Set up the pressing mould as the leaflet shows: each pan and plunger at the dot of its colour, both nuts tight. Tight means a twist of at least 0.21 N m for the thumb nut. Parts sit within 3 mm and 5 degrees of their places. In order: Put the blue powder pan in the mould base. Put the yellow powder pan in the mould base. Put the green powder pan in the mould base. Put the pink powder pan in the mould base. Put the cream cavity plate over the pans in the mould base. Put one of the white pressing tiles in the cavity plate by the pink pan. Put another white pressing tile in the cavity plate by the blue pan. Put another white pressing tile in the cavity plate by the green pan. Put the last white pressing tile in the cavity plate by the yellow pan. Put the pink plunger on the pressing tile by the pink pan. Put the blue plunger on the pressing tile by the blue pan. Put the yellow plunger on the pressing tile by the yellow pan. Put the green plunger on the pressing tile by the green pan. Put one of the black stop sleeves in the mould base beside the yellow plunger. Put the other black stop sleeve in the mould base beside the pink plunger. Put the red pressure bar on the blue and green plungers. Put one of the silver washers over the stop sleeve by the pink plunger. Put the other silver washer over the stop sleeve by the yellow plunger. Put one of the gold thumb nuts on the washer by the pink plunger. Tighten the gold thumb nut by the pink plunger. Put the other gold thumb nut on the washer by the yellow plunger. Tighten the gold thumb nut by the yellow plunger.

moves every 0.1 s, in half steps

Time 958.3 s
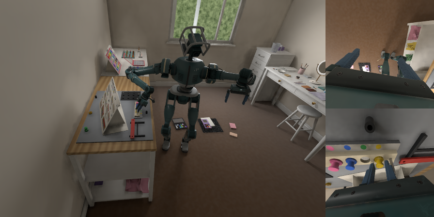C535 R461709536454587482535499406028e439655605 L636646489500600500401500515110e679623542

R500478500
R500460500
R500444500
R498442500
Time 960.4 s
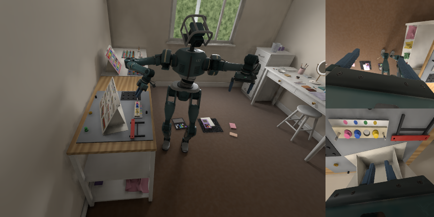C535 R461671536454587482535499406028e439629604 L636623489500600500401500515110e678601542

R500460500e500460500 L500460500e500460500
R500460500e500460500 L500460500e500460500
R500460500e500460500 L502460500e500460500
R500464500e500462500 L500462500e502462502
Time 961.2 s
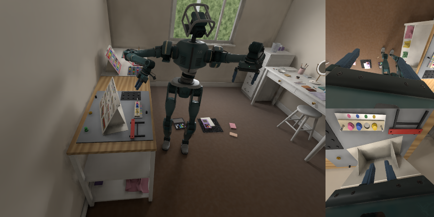C535 R461655536454587482535499406028e439611605 L636607489500600500401500515110e679584542

Re500494500
hold
R500500500
hold
hold
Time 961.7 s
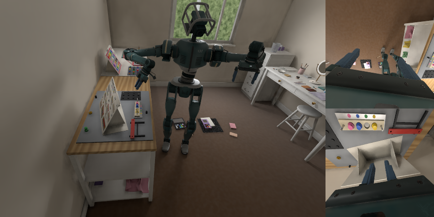C535 R461654536454587482535499406028e439611605 L636606489500600500401500515110e679583542

B503501500
B511503500
B521505500
B531507500
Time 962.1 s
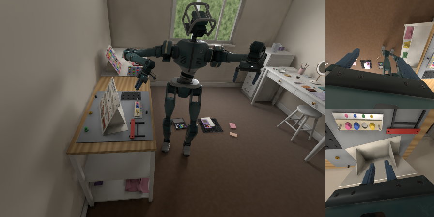C535 R461654532454587482535499406028e439611600 L637606485500600500401500515110e679583537

B540510500
B548512501
B555513501
B559514500
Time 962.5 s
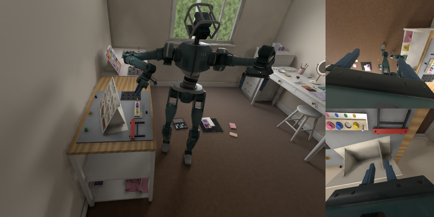C535 R464654510454587482536499407028e441611579 L639606463500600500401500514110e681583516

B562515500
B563516501
B564516501
B561515500
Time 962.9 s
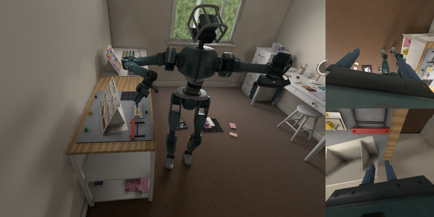C535 R466654481454587482536499407028e444611549 L642606434500600500401500514110e684583487

R500500500 B557513500
B552512500
B545511500
B537509500
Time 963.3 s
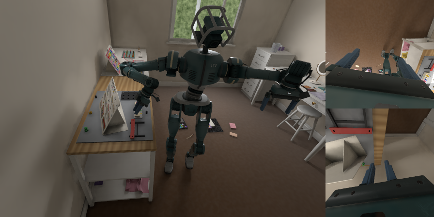C535 R469654457454587482536500407028e446611525 L644606410500600501401500514110e686583463

B528507501
B518505501
B508502500
B502496500
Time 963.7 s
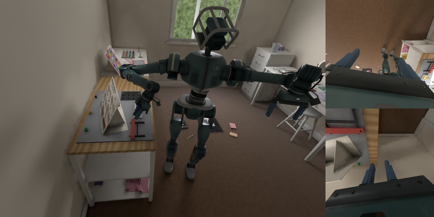C535 R470654447454587482536500407028e447611516 L645606400500600501401499514110e687583454

B502488500
B505481500
B506478500
B505481501
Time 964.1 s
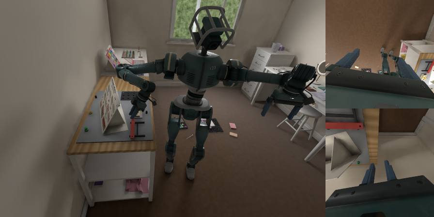C535 R464654447454587482536499407028e440611515 L639606401499600500401499514110e680583454

B503489501
hold
hold
hold
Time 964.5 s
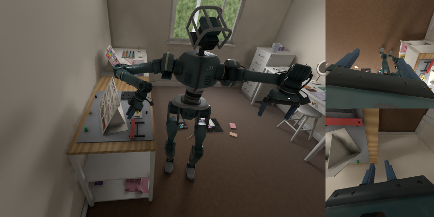C535 R460654447454587482536499407028e437611515 L635606400500600500401500514110e677583454

hold
hold
hold
hold
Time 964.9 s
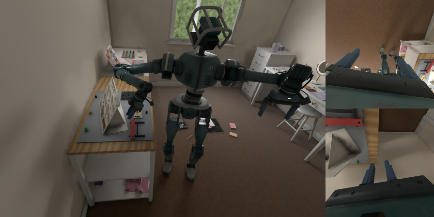C535 R460654447454587482536499407028e437611515 L635606400500600500401500514110e677583454

R481500508500502498506
R457500516500506498500
R434500526500510496500
R417502532501510494500
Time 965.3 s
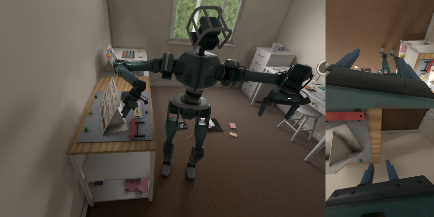C535 R449654451456588484531499405034e436606523 L635606400500600500401500514110e677583454

R407500537501512494500
R407500537499512494500
R407500537499514494500
R407500535501514494500
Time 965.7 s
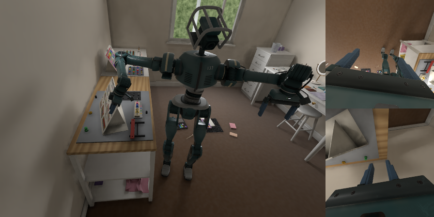C535 R428654459459590489521498402034e436597538 L635606400500600500401499514110e677583454

R405500537501514494500
R407500537502512496500
R405500537502512496500
R407500537502514496500
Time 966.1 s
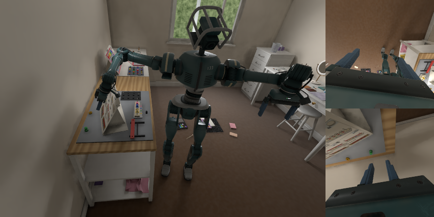C535 R407654467462592494511498401034e438592544 L635606400500600500401499514110e677583454

R407502537502514496500e501504506
R409506535502512496500
R413522532500512496500
R421546532502512498500
